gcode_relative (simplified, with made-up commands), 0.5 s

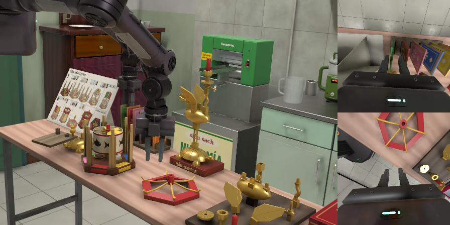R 460 -280 932, 0 0 -100, 93 -36 0, 26. L 526 390 914, -1 2 -100, 46 -89 -2, 26. Base. Camera 129 -1418 1392, 30 92 -26, 95 -30 4

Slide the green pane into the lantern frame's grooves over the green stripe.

T2 G91 G1 X-0.2 Y0.7 Z-36.2
